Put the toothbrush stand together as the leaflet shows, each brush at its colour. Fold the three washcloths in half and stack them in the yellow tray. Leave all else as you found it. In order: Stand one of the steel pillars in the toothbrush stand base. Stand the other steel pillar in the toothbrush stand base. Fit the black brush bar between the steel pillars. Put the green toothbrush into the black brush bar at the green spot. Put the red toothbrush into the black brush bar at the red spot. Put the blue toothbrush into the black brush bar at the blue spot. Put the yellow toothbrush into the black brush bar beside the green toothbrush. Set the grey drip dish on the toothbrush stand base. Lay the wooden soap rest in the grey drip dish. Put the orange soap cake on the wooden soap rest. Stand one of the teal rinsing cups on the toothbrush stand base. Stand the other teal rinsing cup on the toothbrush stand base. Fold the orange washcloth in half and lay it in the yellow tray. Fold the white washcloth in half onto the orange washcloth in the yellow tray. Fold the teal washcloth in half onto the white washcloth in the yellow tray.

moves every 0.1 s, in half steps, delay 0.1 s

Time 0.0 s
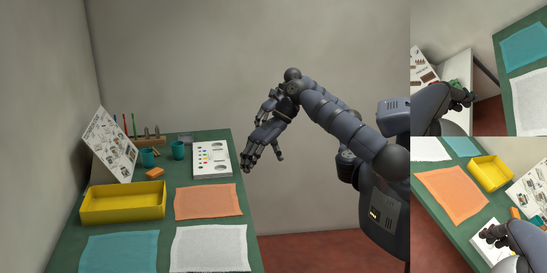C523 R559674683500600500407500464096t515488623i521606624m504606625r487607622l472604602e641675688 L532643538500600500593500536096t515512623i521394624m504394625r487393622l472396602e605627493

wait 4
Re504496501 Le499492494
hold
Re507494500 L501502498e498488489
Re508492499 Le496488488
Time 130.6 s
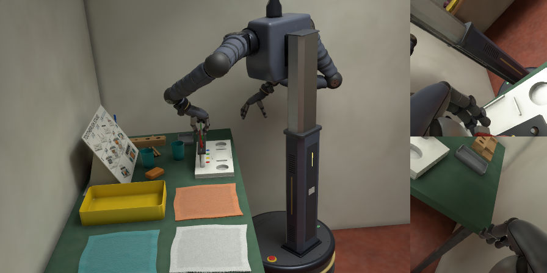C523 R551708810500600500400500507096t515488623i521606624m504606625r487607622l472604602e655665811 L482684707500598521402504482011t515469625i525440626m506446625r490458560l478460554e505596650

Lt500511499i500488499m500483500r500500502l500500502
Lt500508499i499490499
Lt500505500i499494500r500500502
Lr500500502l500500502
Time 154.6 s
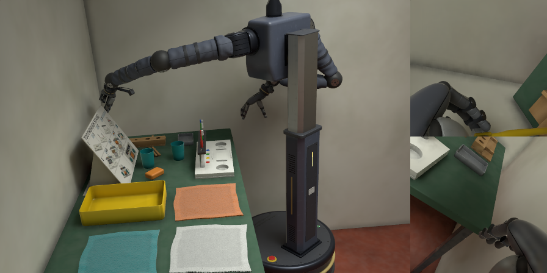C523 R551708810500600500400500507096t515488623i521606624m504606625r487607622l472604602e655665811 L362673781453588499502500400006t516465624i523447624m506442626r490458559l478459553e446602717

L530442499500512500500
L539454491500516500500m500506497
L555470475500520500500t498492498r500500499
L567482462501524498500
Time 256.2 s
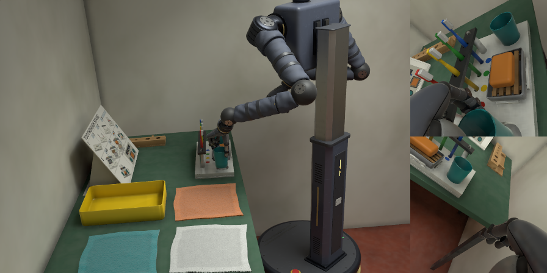C523 R576692782500600500400500507096t515488623i521606624m504606625r487607622l472604602e680648783 L503702690500600500553500415055t515490624i524421626m506419625r490458556l478459551e582626641

L503508510
L504506505
hold
hold
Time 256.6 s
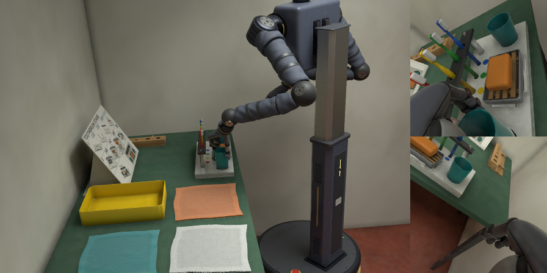C523 R576692782500600500400500507096t515488623i521606624m504606625r487607622l472604602e680648783 L504704692500600500553500415055t515490624i524421626m506419625r490458556l478459551e582627642

hold
L500502500
L500506500
L500506500
L498506499
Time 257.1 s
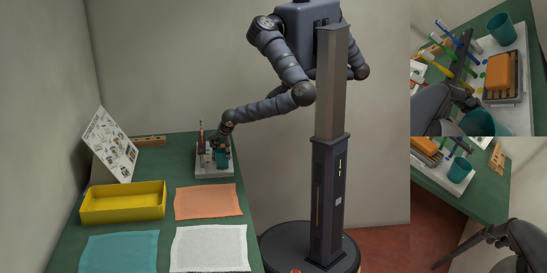C523 R576692782500600500400500507096t515488623i521606624m504606625r487607622l472604602e680648783 L504704692500600500553500415055t515490624i524421626m506419625r490458556l478459551e582628642

L498508499
L500510500
L500510500
L500510500
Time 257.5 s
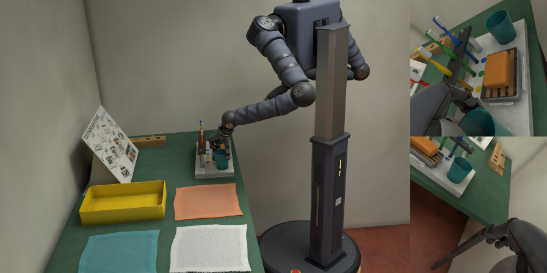C523 R576692782500600500400500507096t515488623i521606624m504606625r487607622l472604602e680648783 L504706692500600500553500415055t515490624i524421626m506419625r490458556l478459551e582628643

L500510500
L500510500
hold
hold
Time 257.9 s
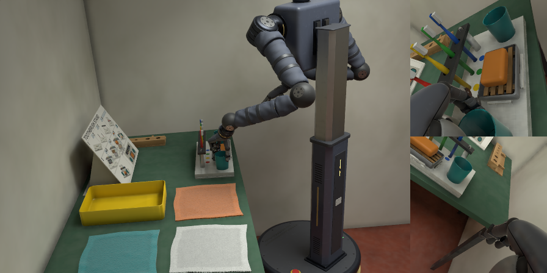C523 R576692782500600500400500507096t515488623i521606624m504606625r487607622l472604602e680648783 L504709692500600500553500415055t515490624i524421626m506420625r490458556l478459551e581629643

hold
Lt500495500i500503500m500502500
Lt499500500i500501500m500501500
Lt500501500i500498500m500498500
Lt500503500i500497500m500497500
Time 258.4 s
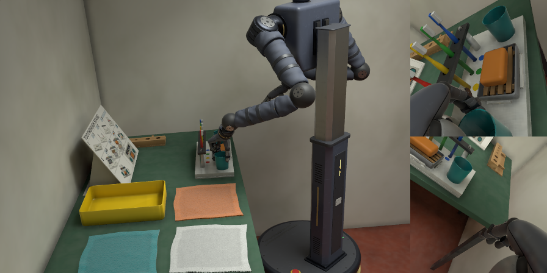C523 R576692782500600500400500507096t515488623i521606624m504606625r487607622l472604602e680648783 L504709692500600500553500415057t515492624i524421626m506419625r490458556l478459551e581629643

Lt500503500i500496500m500496500
Lt500507500i500490500m500492500r500501502l500501501
Lt500509500i500487500m500489500r500501506l501503503
Lt500506500r500501505l501502505
